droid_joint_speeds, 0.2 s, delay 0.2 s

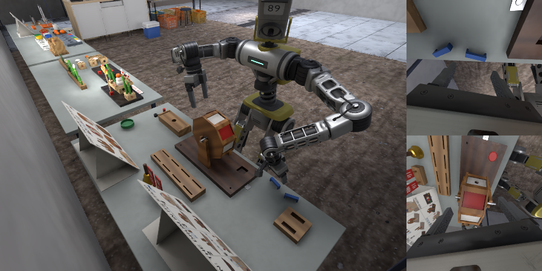R joints 87 25 -66 96 95 -99 -43, 434 -36 315, -1 25 -97, -91 -41 -10, 104. L joints 84 64 -112 104 91 -86 -154, 319 342 74, -39 10 -92, -24 -97 -1, 80. Torso joints 441. Base. Camera 953 629 800, -49 -60 -63, -77 64 -1

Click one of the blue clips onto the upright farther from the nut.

[0.44, 0.27, -0.48, 0.02, 0.21, -0.07, -1.41, 0.06, 0.03, -0.02, -0.06, -0.02, 0.01, 0.04, 0.00, 0.28, 0.004, 0.000, 0.000, 0.00]
